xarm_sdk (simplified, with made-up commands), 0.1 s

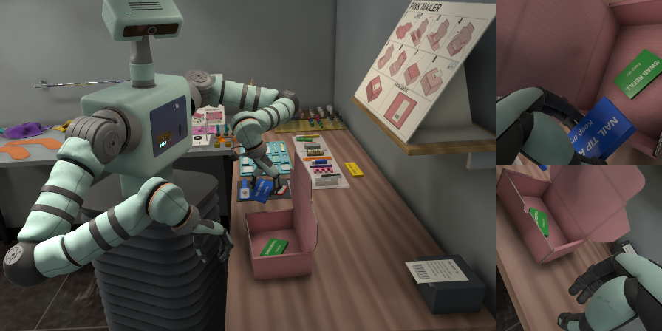R 339 -278 149, 0 0 -100, 71 70 0, 22, tips 12 22 104, 18 57 106, 3 56 105. L 332 75 144, -32 11 -94, -95 -10 31, 44, tips 13 -10 105, 17 -66 105, 3 -66 105. Base. Camera 712 -930 688, -36 85 -40, 93 37 -6
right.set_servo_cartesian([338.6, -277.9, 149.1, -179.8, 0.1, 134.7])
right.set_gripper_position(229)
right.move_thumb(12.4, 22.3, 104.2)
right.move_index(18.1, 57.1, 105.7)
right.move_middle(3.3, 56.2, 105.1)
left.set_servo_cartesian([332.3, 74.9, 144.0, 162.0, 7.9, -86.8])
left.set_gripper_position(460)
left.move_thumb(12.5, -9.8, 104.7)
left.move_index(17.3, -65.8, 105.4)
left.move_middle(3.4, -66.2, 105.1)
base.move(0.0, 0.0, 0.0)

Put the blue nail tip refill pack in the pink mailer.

right.set_gripper_position(224)
right.move_thumb(12.6, 22.1, 104.1)
left.set_servo_cartesian([358.0, 21.9, 131.9, 171.4, 3.0, -89.9])
left.set_gripper_position(305)
left.move_thumb(12.8, -21.4, 103.7)
left.move_index(17.0, -58.6, 104.6)
left.move_middle(3.6, -61.9, 104.4)
base.move(0.0, -0.1, 0.0)
